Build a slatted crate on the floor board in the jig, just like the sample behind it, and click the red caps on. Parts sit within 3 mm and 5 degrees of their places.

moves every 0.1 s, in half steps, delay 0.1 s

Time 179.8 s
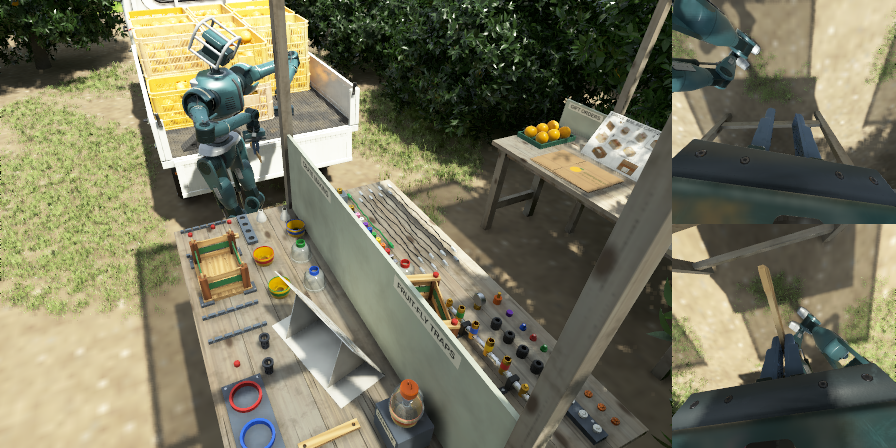C537 R389768768500600500409500459005e345709704 L420768846500600500599500516026e429690915

B496460502
B497460502
B497460501
B497460501
B496461501
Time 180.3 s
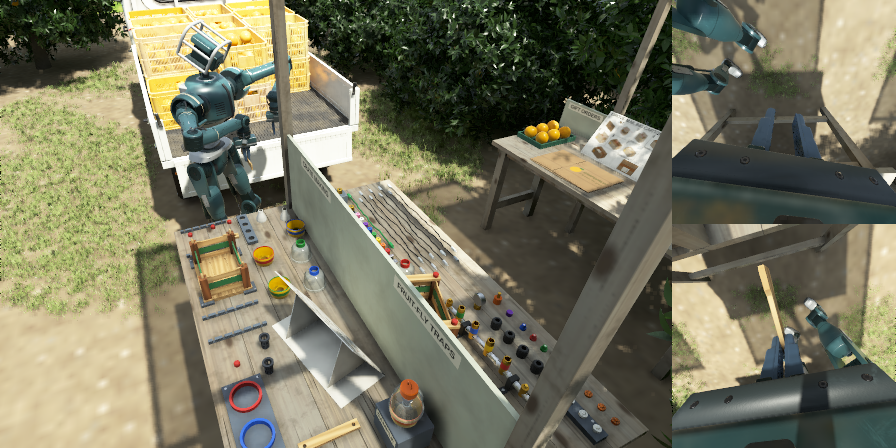C537 R379768747500600500409500459005e336709685 L410768826500600500599500516026e419690897

B496463501
B497465501
B497467501
B498470501
B498472501
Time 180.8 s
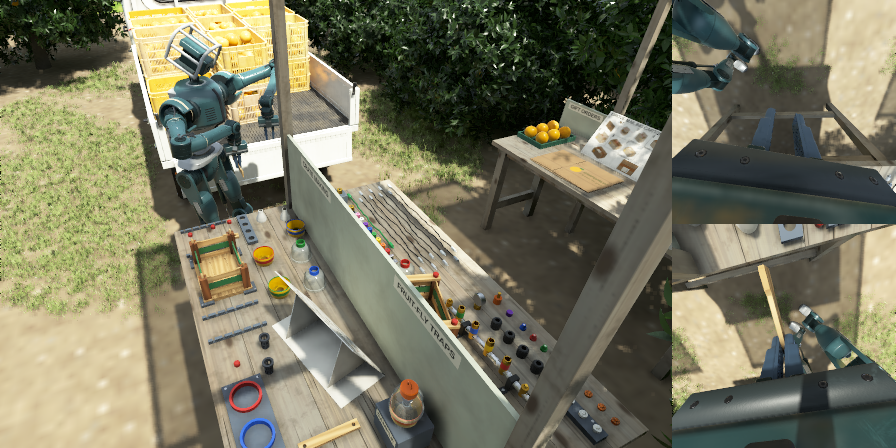C537 R372767731501600500409501458005e328709668 L402768810500600500599500516026e410690880

B498475501
B498478501
B498481500
B498484500
B499488500
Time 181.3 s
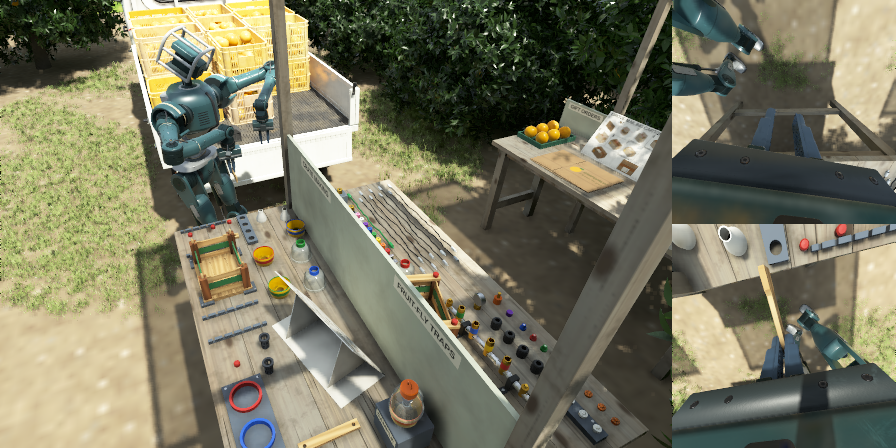C537 R366768718501600500409501458005e323709656 L396768797500600500599500517026e404690869

B499492501
B500495500
hold
hold
hold
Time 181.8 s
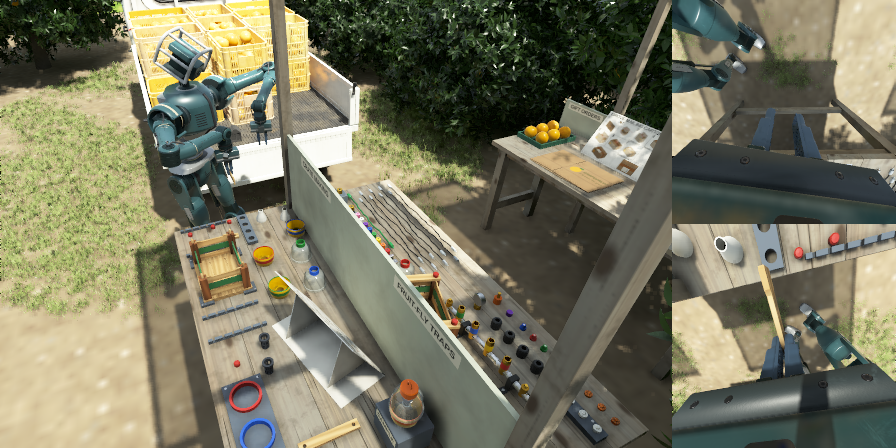C537 R364768715501600500409501458005e321709652 L394768794500600500599500517026e403690865

hold
hold
hold
hold
B500496500
B499490500
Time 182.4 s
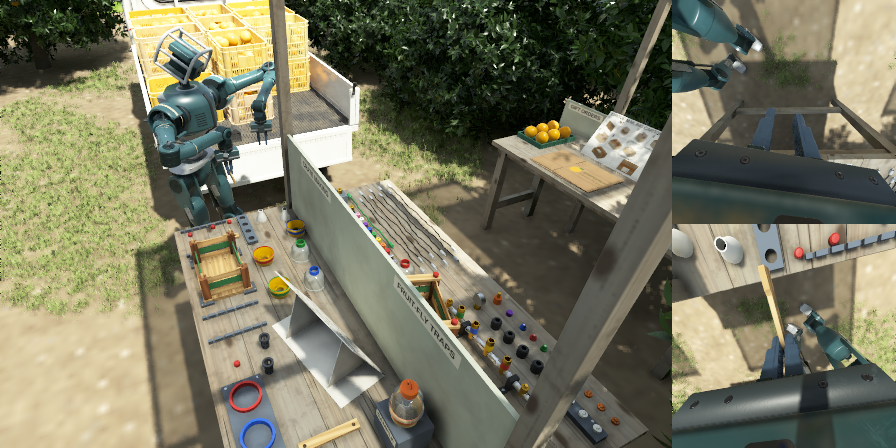C537 R364768715500600500409500458005e321709652 L394768794500600500599500517026e403690865

B499484500
B498479500
B498475500
B498471500
B498467500
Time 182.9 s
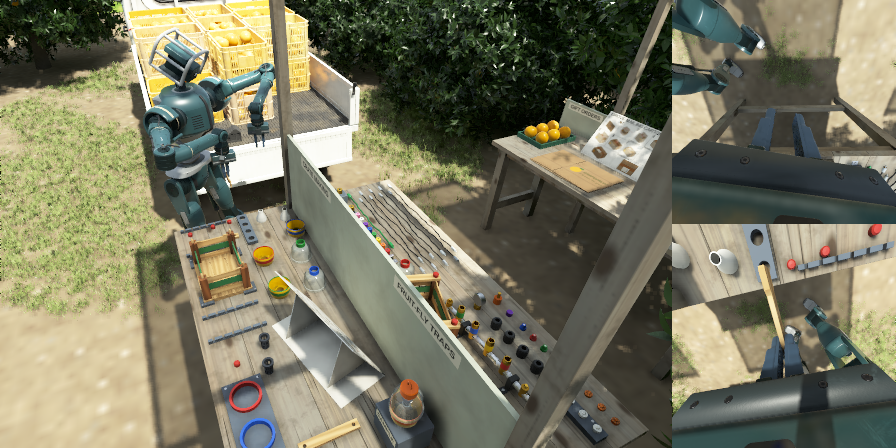C537 R361768707500600500409500458005e318709645 L390768786500600499599500517026e399690857

B498465500
B497463500
B497462500
B497462500
B497463500
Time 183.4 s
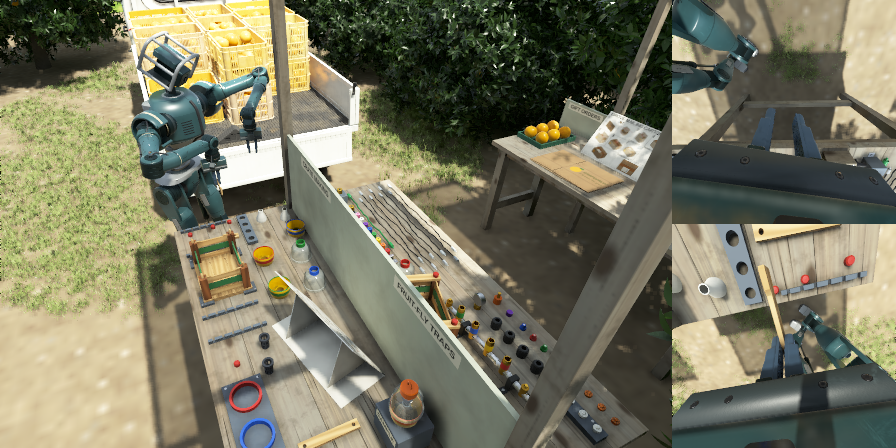C537 R354768692500600500409500458005e310709628 L384768771500600500599500517026e391690840

B497465500
B498468500
B498471500
B498474500
B498479500
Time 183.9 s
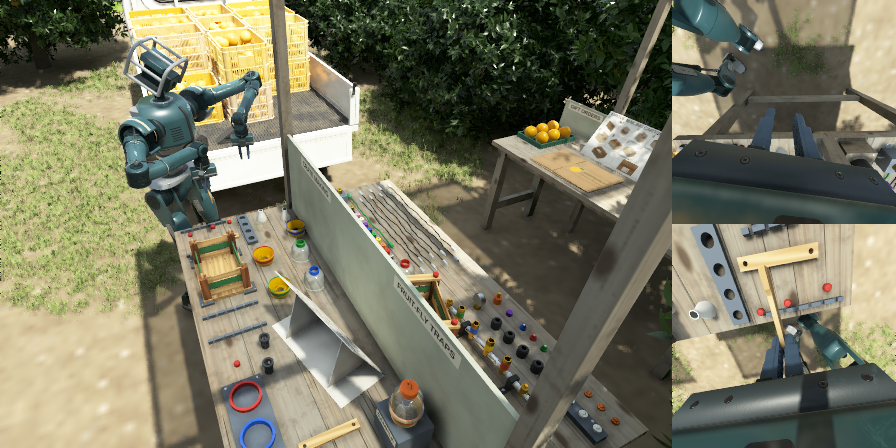C537 R346768675501600500409501458005e302709611 L376768754500600500599500517026e384690824

B499484500
B500489500
hold
hold
hold
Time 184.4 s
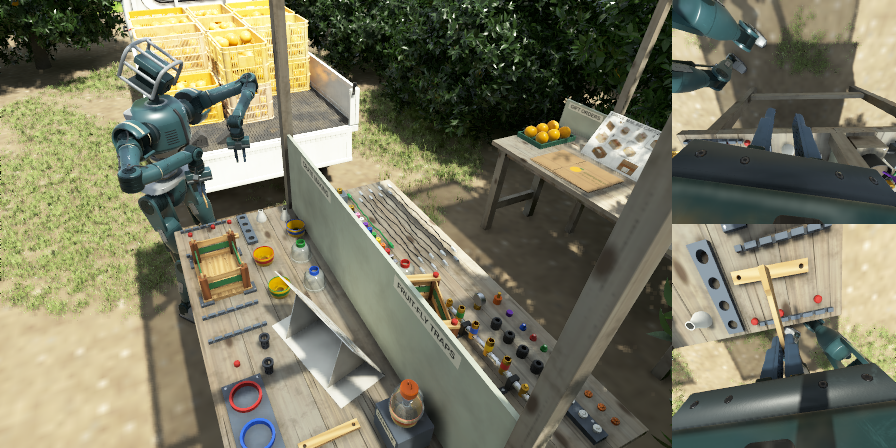C537 R342768666501600500409501458005e299709604 L372768745500600500599500517026e381690817

hold
hold
hold
hold
R500498500
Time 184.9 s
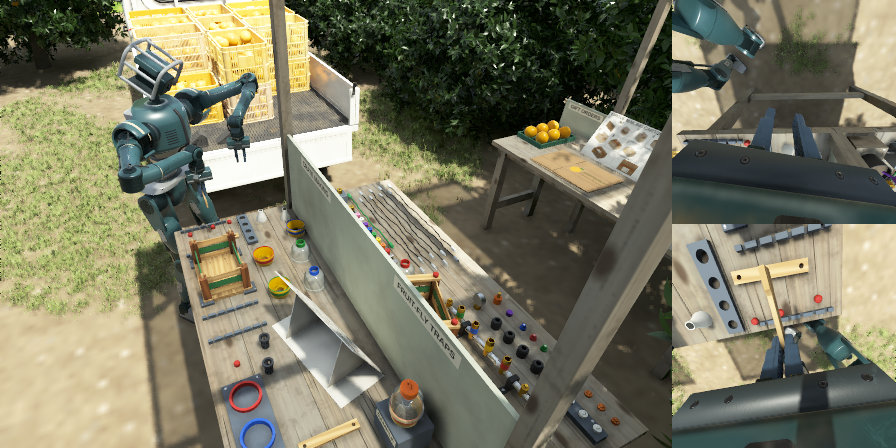C537 R342768667500600500409500458005e299709604 L372768746500600500599500517026e381690817

Re500506500 L500498500e497506503
Re500512500 Le495512504
Re500514500 Le494514505
Re500514500 Le494514505
Re500516500 Le492518507
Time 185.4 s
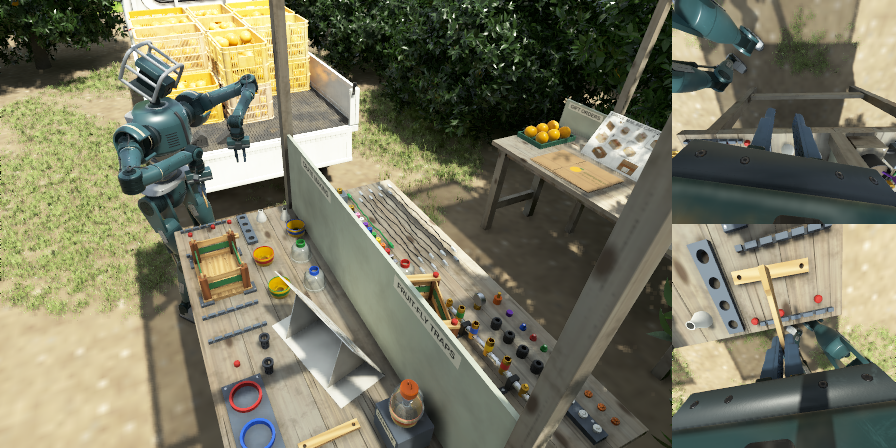C537 R342767667501600500409501458005e299711604 L372768746500600500599500517026e380692818

Re500518500 Le492520507
Re501520502 Le492522507
Re501522502 Le491522505
Re501524502 Le490526506
Re501526502 Le490528506
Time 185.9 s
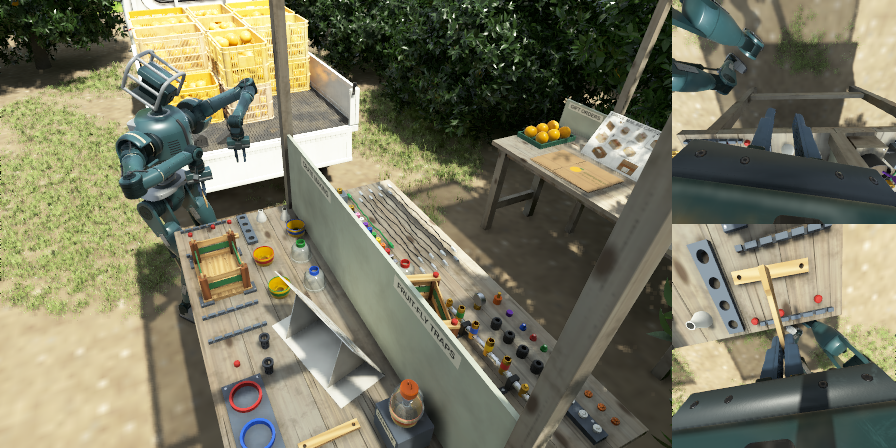C537 R342767667501600500409501458005e299716604 L372768746500600499599500517026e378697819

Re503524503 Le491528505
R502500499e503522503 Le491526505
Re503522503 Le491526505
Re503524503 Le491526502
Re503524503 L498500501e491526502
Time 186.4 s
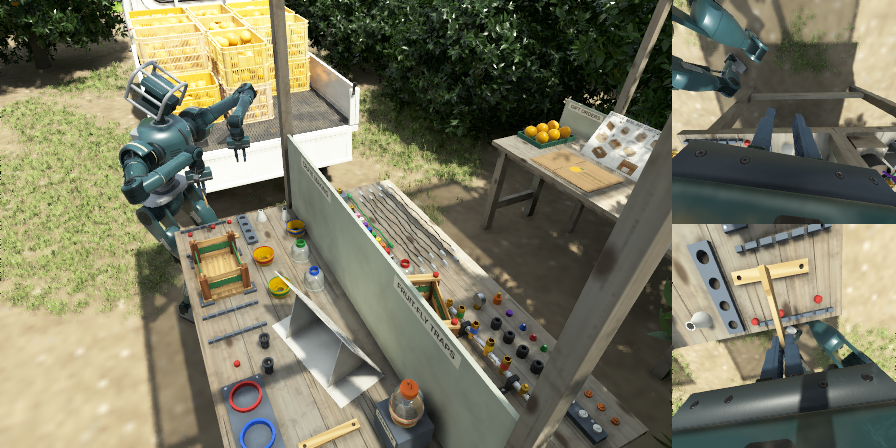C537 R342767667500600500409500458005e299722605 L372768745500600499599500517026e375704821

Re503522503 L498502501e491526502
Re503520503 Le493524501
Re503516503 Le494520500
R500502500e503512503 Le496516498
Re501510502 Le497512500
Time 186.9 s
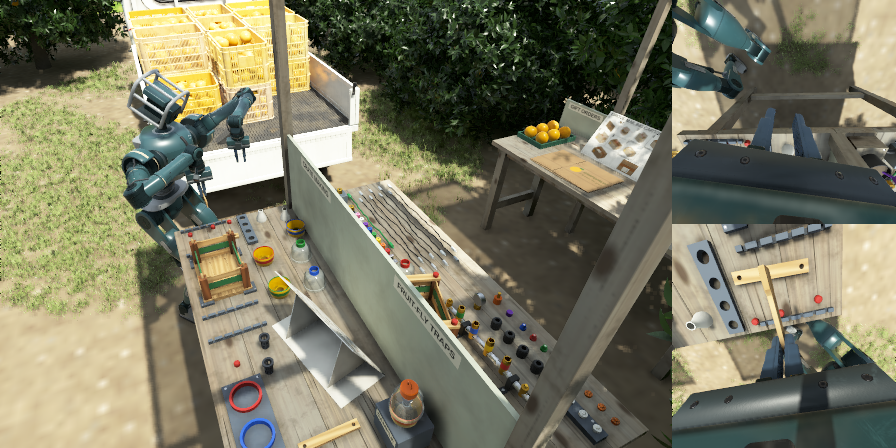C537 R342767667500600500409501458005e300728606 L372768746500600499599500517026e373711821

hold
Re501504502 L500502500e499506498
hold
hold
hold
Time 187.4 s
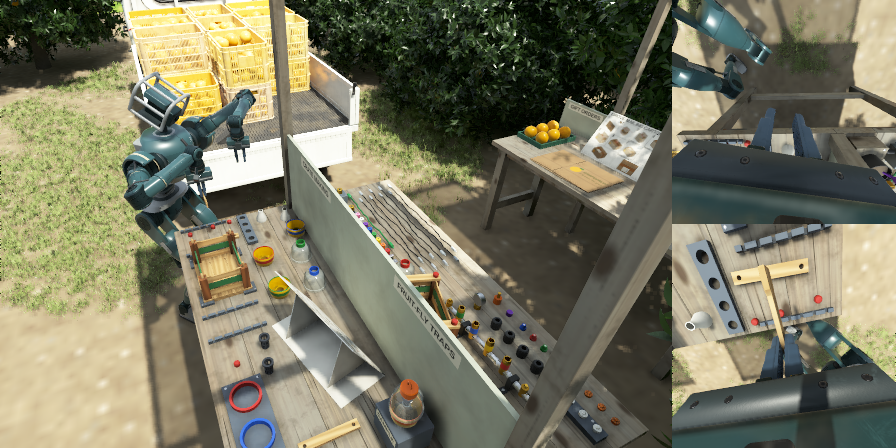C537 R342767667500600500409500458005e300729606 L372768746500600499599500517026e373713821

hold
L514510504494498500500
L531520508487498498500
L552534511478496496500
L567542513468494493500
L580548516464492492500
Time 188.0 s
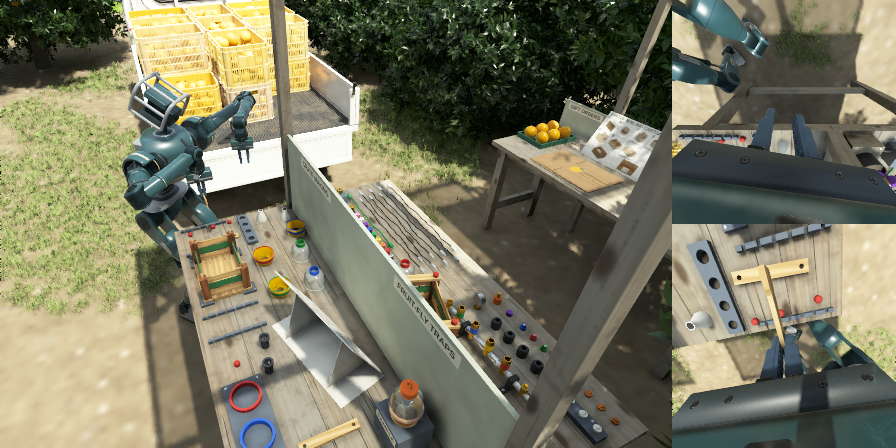C537 R342767667500600500409501458005e300729606 L378772747501600491598500518026e372718827

L587552517461492492500
L589554518460490490500
L591552519458490489500
L592552518458492489500
L590550515458492489500
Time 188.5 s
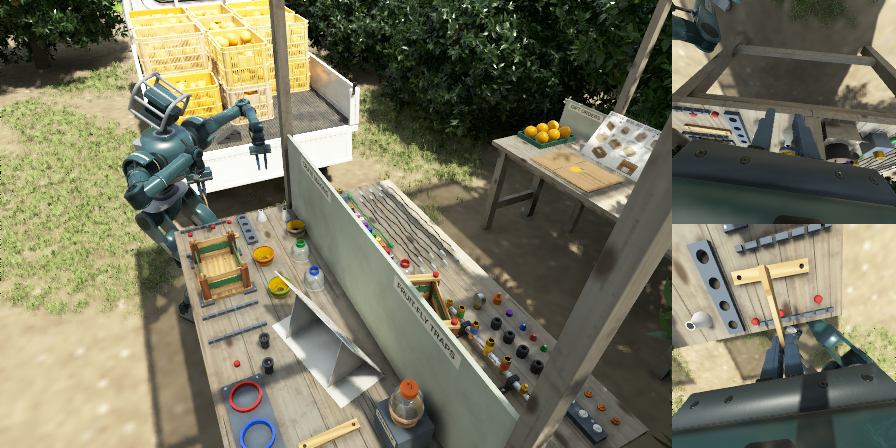C537 R342767667500600500409501458005e300729606 L400786752511590457597500526026e362736843

L585546506461494489500
L580542497465496488500e505514496
L570536487472498490500
L560532480477500491500
L552528471478502493500
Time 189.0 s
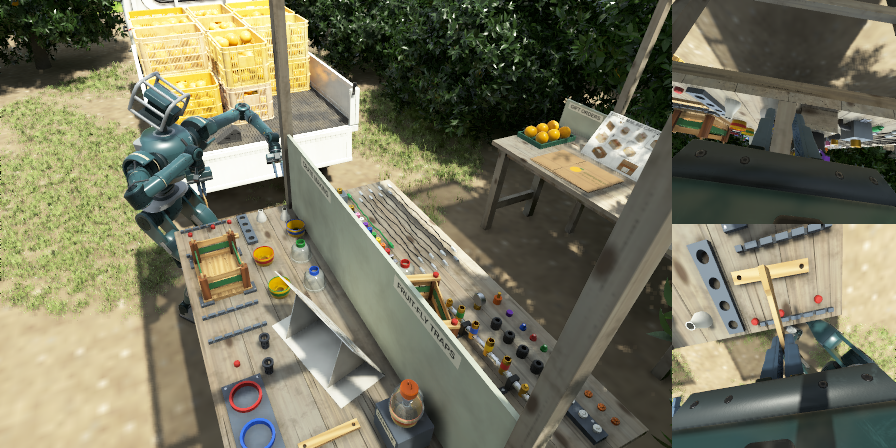C537 R342767667500600500409501458005e300729606 L422797753521570432595500530026e361742845

L549526468479502494500
L547526462479504494500
L545526461481506493500
L545524461482506494500
L542522463482504494500
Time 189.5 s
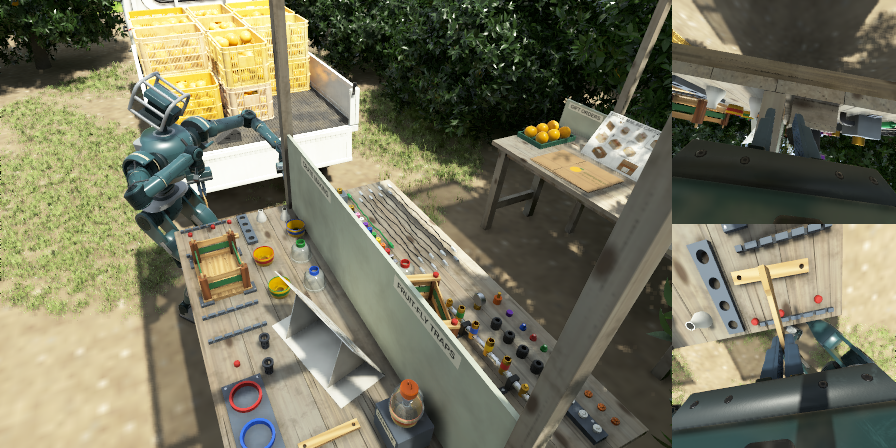C537 R342767667500600500409501458005e300729606 L435805745523555420596500527026e369750837

L535520470486504496500
L526514478489502496500
L514506488
hold
hold
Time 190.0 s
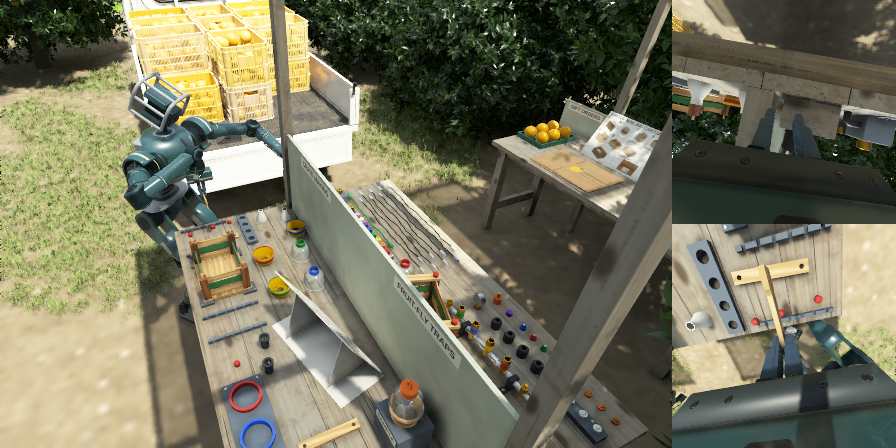C537 R342767667500600500409501458005e300729606 L443810738522546414597500524026e374760829

hold
hold
R518504500500508500500 L492490512500504500506
R540508500500516500500 L480480526500506500500
R562514499500526500500 L463464540497510500500
R575516498500534500500 L446452542497516500500
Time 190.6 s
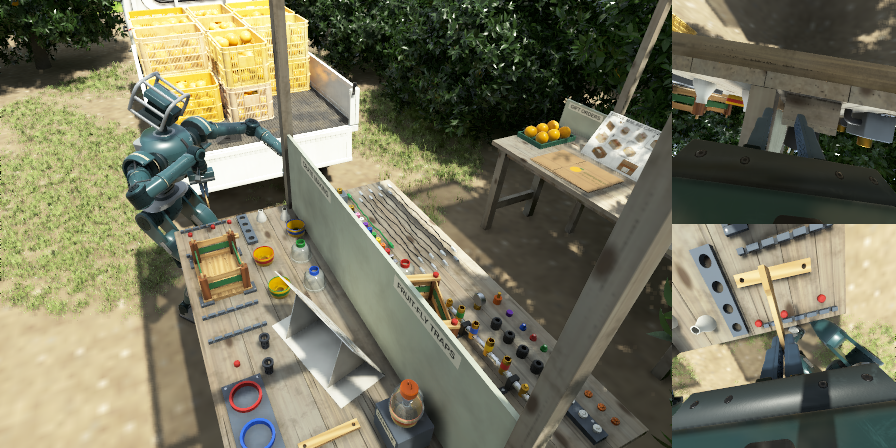C537 R346768667500600500407500463005e302729607 L441807740520545413597500523032e373759831

R585518498499538498500 L430438523496520498500
R588518498499538498500 L421428497494522500500
R591520498500538500500 L417426471494524500500
R588520498500540500500 L419428456494524500500
R585518498499538498500 L422434443493524501500e504480499
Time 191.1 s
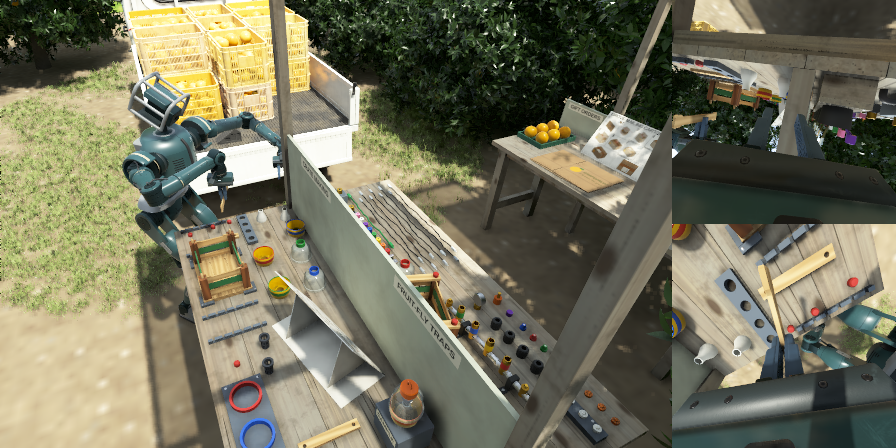C537 R368773666500600500400500495005e315731614 L423791743506542409600500506032e364752841

R580516497499534498500 L428440438494522502500
R565514499499528498500 L437452433496520501500
R544510499499520498500 L448464428496518501500
R521504500 L457474423496514501500
L462480419496514501500
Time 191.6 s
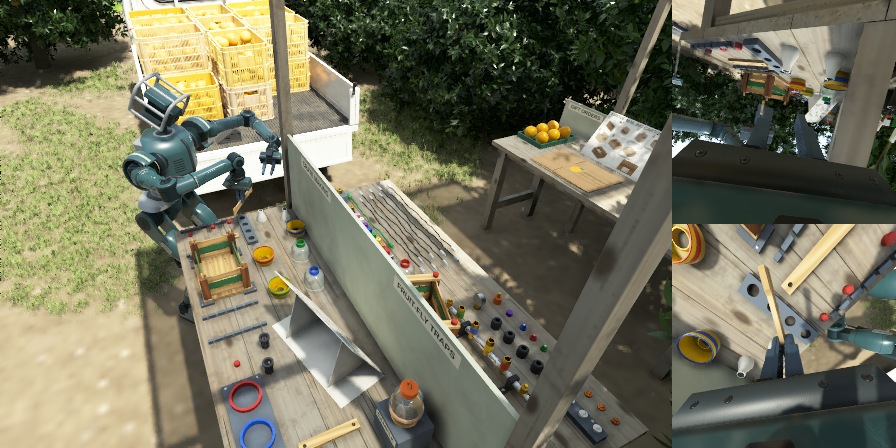C537 R386777666500600500403500523005e325732622 L406777726488537408599500487032e368749838

L466486421497512500500
L474488427497510500500
L478490445497508500500
L486494462497506500500e519492470
L491496481e510496484
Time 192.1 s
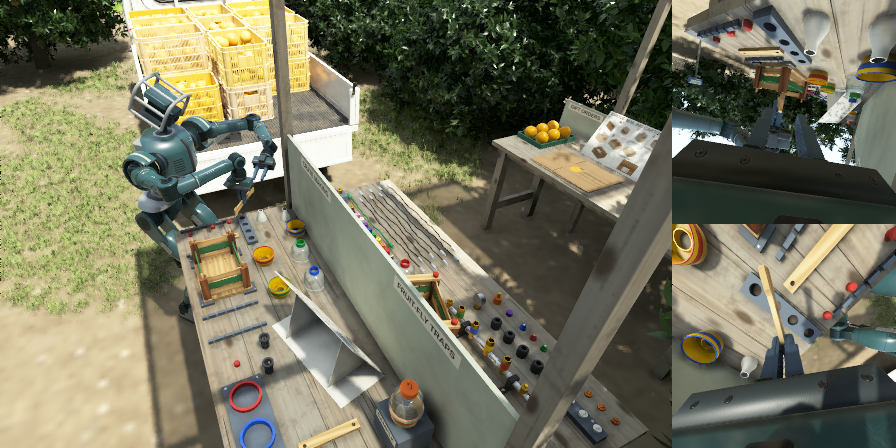C537 R387777666500600499403500524005e326732622 L397773707478535409597500477032e378750826

R500500500 Le503498495
L500500500
hold
hold
hold
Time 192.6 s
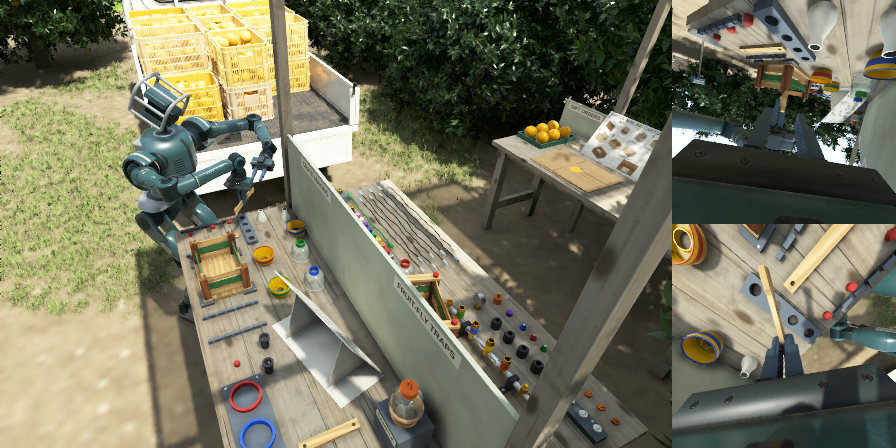C537 R387777666500600499403500524005e326732622 L396773705477534409597500476032e379749824

L497508487
L493514474498498501500
L492518467
L491518468
L492516470
L494514471
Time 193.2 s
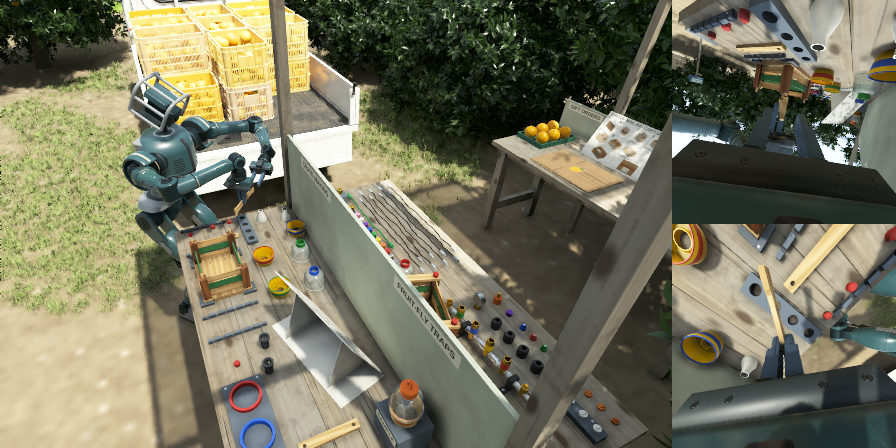C537 R387777666500600499403500524005e326732622 L395775699478533408597500476032e381751819

L493510474
L494508478
L497504487
hold
hold
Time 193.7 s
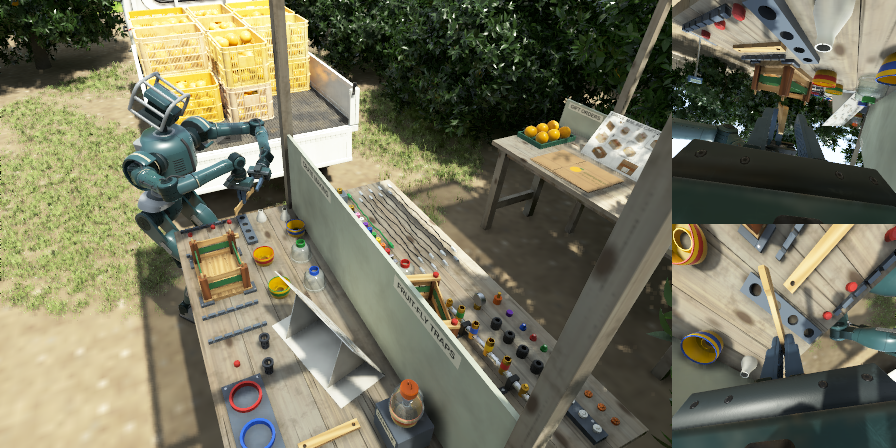C537 R387777666500600499403500524005e326732622 L393778692478534408597500476032e383752814

L500500500500500500468
hold
hold
hold
hold
